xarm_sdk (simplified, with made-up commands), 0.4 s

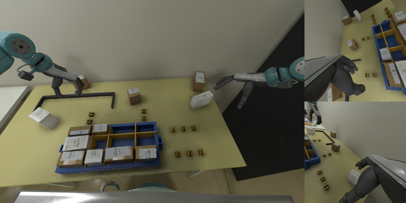R 468 -312 216, -19 33 -93, 86 50 0, 96, tips 15 -13 123, 21 106 124, 4 106 125. L 469 358 217, -22 26 -94, -61 72 34, 46, tips 15 -16 124, 21 -77 125, 4 -77 125. Base. Head 1 52. Camera 125 -1 611, 62 1 -79, 2 -100 0
right.set_servo_cartesian([468.4, -311.7, 216.1, 180.0, -22.1, 120.2])
right.set_gripper_position(850)
right.move_thumb(15.5, -12.7, 122.7)
right.move_index(21.0, 106.1, 124.1)
right.move_middle(3.8, 106.3, 124.9)
left.set_servo_cartesian([469.2, 357.9, 217.0, 160.0, 0.1, -139.8])
left.set_gripper_position(407)
left.move_thumb(14.6, -16.0, 124.4)
left.move_index(21.0, -77.1, 125.4)
left.move_middle(4.2, -77.0, 125.0)
base.move(0.0, 0.0, 0.0)
head.move(0.9, 51.9)

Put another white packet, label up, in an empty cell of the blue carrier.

right.set_servo_cartesian([468.3, -310.2, 216.6, 180.0, -22.0, 120.2])
right.move_thumb(15.4, -12.8, 122.6)
right.move_index(21.4, 106.2, 124.4)
right.move_middle(3.7, 106.3, 124.8)
left.set_servo_cartesian([469.2, 359.4, 216.4, 160.0, 0.0, -139.8])
left.set_gripper_position(410)
left.move_thumb(14.6, -16.1, 124.4)
left.move_index(21.0, -76.8, 125.4)
left.move_middle(4.3, -76.8, 124.9)
base.move(16.6, -42.2, 5.4)
head.move(0.8, 52.0)
